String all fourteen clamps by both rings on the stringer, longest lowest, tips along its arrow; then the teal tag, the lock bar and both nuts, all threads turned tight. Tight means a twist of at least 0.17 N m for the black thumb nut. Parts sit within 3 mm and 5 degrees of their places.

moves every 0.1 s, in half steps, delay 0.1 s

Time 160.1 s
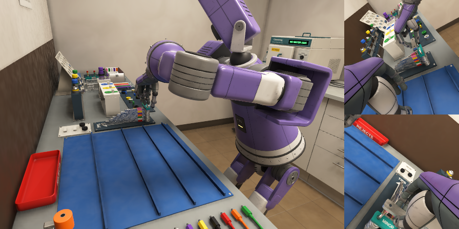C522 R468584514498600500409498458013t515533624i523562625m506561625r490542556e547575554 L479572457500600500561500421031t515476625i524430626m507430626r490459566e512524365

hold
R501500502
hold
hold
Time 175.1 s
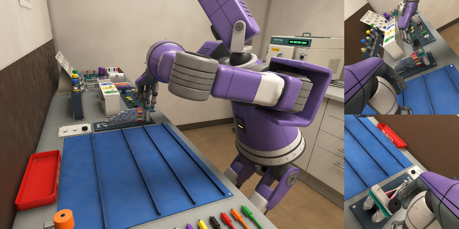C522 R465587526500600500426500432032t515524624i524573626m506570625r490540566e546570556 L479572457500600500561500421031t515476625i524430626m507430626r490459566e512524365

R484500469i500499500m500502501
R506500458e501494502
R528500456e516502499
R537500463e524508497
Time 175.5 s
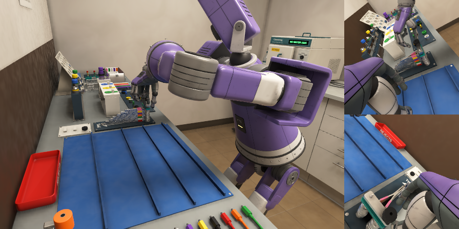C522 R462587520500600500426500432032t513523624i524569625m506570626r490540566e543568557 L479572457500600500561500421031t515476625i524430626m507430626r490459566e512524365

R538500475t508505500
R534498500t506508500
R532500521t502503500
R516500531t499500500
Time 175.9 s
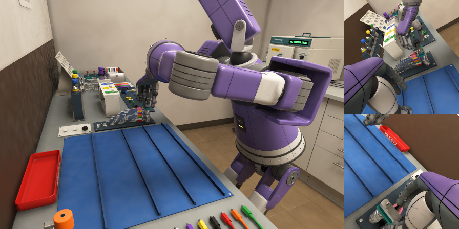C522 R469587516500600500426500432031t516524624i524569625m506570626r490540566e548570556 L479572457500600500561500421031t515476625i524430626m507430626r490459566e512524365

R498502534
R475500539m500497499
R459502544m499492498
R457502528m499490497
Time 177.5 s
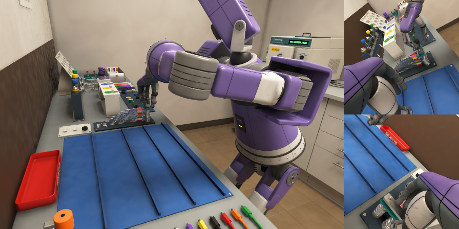C522 R472587519500600500426499432032t516525624i524570625m507572626r490540566e551572555 L479572457500600500561500421031t515476625i524430626m507430626r490459566e512524365

R458502545m499492499e474480510
R457502528m499490498
R463502508i498493499m500496499
R472500484i499495500m499500500
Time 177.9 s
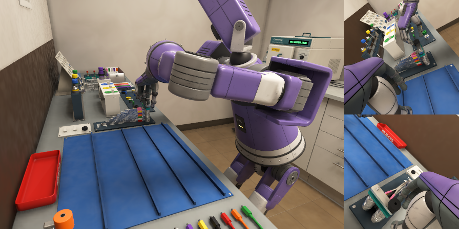C522 R465587526500600500426500432032t515524624i524573626m506569625r490540566e547569556 L479572457500600500561500421031t515476625i524430626m507430626r490459566e512524365

R484500469i500499500m500502500
R508500458
R526500456
R526500469
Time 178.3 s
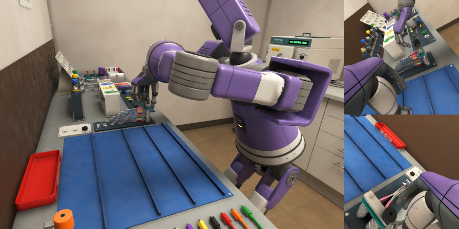C522 R462587520500600500426500432032t513523624i523569625m506570625r490540566e543568557 L479572457500600500561500421031t515476625i524430626m507430626r490459566e512524365

Rt507506500
Rt507509499
Rt506510499
Rt504511499
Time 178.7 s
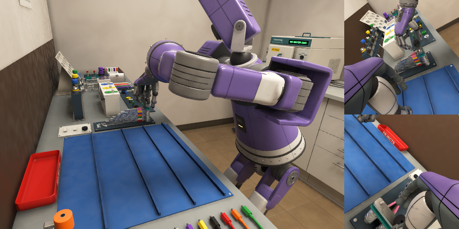C522 R465587517500600500426500432038t514517625i523570625m506570625r490540566e545569557 L479572457500600500561500421031t515476625i524430626m507430626r490459566e512524365

R499500498t502512499
R510498493t501512498
R522498491t500511498
R528500504t499508498
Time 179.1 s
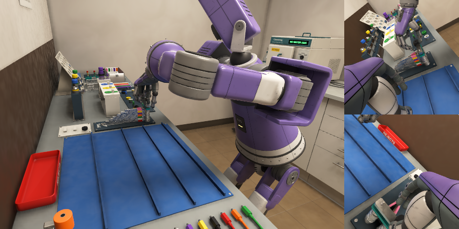C522 R466587516500600500426500432031t518524625i523570625m506570625r490540566e545569556 L479572457500600500561500421031t515476625i524430626m507430626r490459566e512524365

R531502519t498498500
R518500530t497494501
R500500534
R477500539t499496501
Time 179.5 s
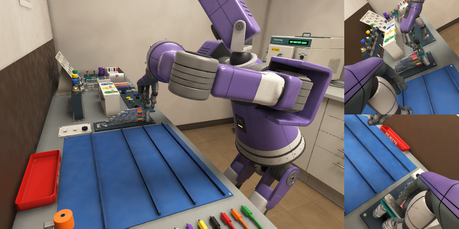C522 R472587519500600500426500432028t516528623i523570625m507571625r490540566e551572555 L479572457500600500561500421031t515476625i524430626m507430626r490459566e512524365

R459502544m499493499
R456502533m499490498
R461502510m499495499
R472500484i499495499m499500500
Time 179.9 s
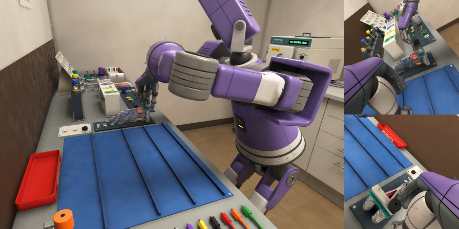C522 R465587526500600500426500432033t515524624i524573626m506570625r490540566e546570556 L479572457500600500561500421031t515476625i524430626m507430626r490459566e512524365

R482498470i500499500m500502501
R506500460e499492503
R528500456
R537500463
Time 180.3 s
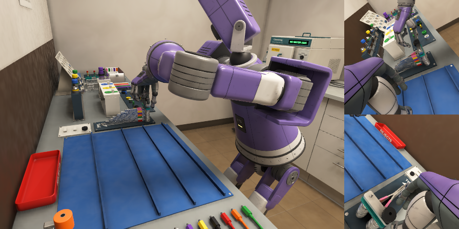C522 R462587521500600500426500432031t514523624i524569625m506570625r490540566e543568557 L479572457500600500561500421031t515476625i524430626m507430626r490459566e512524365

R536500474t507505500
R532500496t506508500
R531500519t501503500
R518500532t499500500
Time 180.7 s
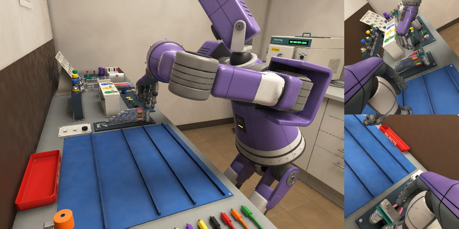C522 R469587516500600500426500432031t516524625i524570625m506570626r490540566e548570556 L479572457500600500561500421031t515476625i524430626m507430626r490459566e512524365

R500500534
R477500539m500498499
R459502544m499493498
R457504530m499490498
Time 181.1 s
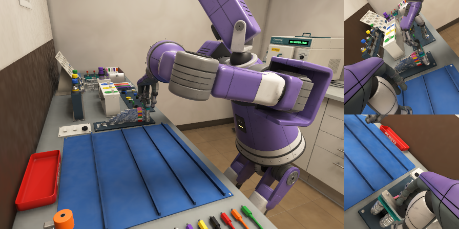C522 R470587522500600500427499432035t515524625i524570626m507578627r490540566e550571555 L479572457500600500561500421031t515476625i524430626m507430626r490459566e512524365

R461502510
R470500486i499494499m500499500
R482498470i500499500m500502500
R504500461
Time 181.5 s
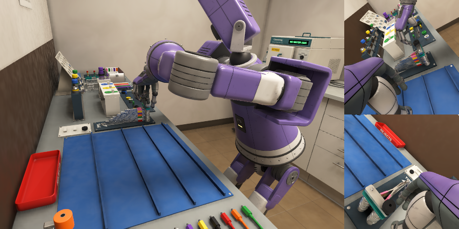C522 R462587525500600500426500432030t515524625i524569625m506568625r490540566e544568557 L479572458500600500561500421031t515476625i524430626m507430626r490459566e512524365

R526500456i500501500
R537500463
R538500473t508504500
R534500495t507508499
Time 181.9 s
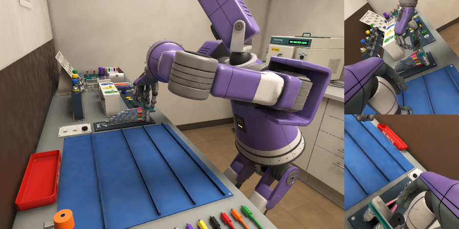C522 R466587517500600500426500432037t510517625i524570625m506570625r490540566e545569556 L479572458500600499561500421031t515476625i524430626m507430626r490459566e512524365

R533500519t502503499
R518500532t500501500
R500500534t499499500e509496501
R477500539
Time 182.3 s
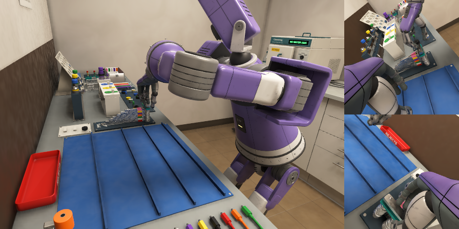C522 R472587519500600500426500432031t516524624i524570625m507572625r490540566e551572555 L479572457500600500561500421031t515476625i524430626m507430626r490459566e512524365

R459502544m499493499
R456502533m498490498
R461502510i498493499
R472500486m499500500
